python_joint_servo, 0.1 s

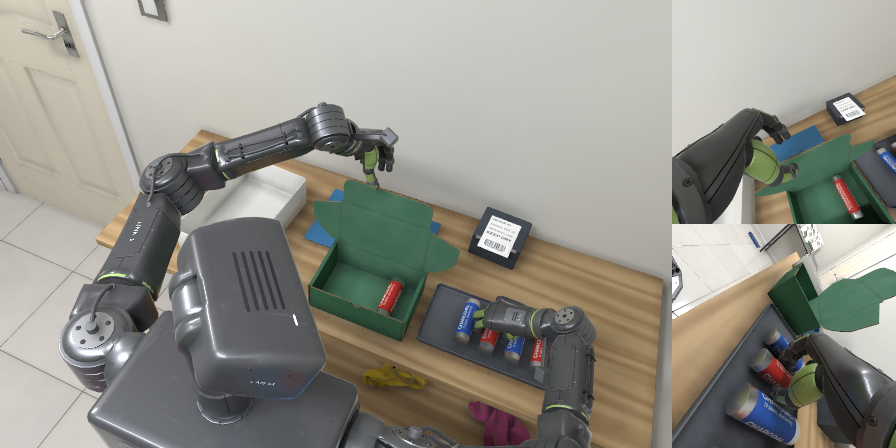R joints 39 44 -33 63 99 -71 -103, 549 -308 30, 34 12 -93, 0 99 13, 31, tips 15 22 125, 24 68 126, 6 67 126, -10 40 66, -22 39 59. L joints 91 20 -70 82 60 -78 64, 606 4 338, 5 -26 -96, -100 2 -5, 39, tips 15 -20 124, 24 -74 125, 6 -74 125, -10 -40 66, -21 -39 59. Torso joints 448. Base. Camera -195 -221 1114, 62 24 -75, 39 -92 2
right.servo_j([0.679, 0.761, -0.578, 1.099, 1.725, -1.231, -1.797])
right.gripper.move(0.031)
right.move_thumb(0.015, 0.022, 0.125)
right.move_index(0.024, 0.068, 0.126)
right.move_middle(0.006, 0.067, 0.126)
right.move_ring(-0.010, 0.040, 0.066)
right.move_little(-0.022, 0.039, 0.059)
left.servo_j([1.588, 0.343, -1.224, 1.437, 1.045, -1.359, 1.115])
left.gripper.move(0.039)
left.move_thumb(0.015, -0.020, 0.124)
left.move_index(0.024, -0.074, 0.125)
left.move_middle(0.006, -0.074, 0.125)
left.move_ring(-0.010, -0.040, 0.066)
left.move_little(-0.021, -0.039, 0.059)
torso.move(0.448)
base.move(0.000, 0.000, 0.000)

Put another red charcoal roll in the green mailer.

right.servo_j([0.679, 0.761, -0.578, 1.098, 1.725, -1.231, -1.797])
right.gripper.move(0.014)
right.move_thumb(0.016, 0.039, 0.122)
right.move_index(0.023, 0.059, 0.124)
right.move_middle(0.006, 0.063, 0.124)
right.move_ring(-0.010, 0.040, 0.063)
right.move_little(-0.021, 0.039, 0.056)
left.move_thumb(0.015, -0.020, 0.125)
left.move_index(0.024, -0.073, 0.125)
left.move_middle(0.006, -0.073, 0.125)
